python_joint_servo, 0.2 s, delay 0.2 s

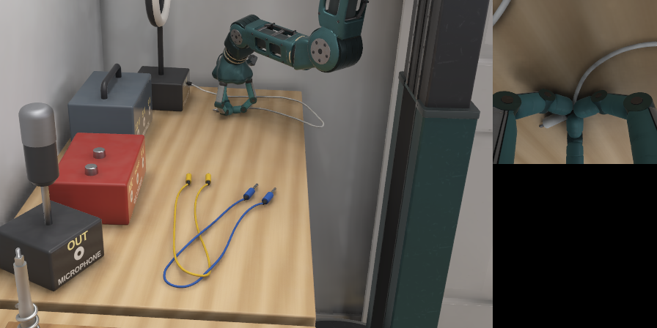R joints 48 -2 94 -12 -54 -161, 305 -277 -3, 0 0 -100, -45 89 0, 3, tips 0 -12 135, 7 4 134, -9 5 135. Torso joints 841. Base. Camera 297 1337 649, -2 -90 -44, -100 1 3
arm.servo_j([0.837, -0.031, 1.639, -0.206, -0.935, -2.814])
arm.gripper.move(0.003)
arm.move_thumb(0.000, -0.012, 0.135)
arm.move_index(0.007, 0.004, 0.134)
arm.move_middle(-0.009, 0.005, 0.135)
torso.move(0.841)
base.move(0.000, 0.000, 0.000)

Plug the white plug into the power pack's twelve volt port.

arm.servo_j([0.820, -0.054, 1.730, -0.211, -0.988, -2.807])
arm.gripper.move(0.000)
arm.move_thumb(0.000, -0.008, 0.134)
arm.move_index(0.005, 0.003, 0.133)
arm.move_middle(-0.005, 0.003, 0.133)
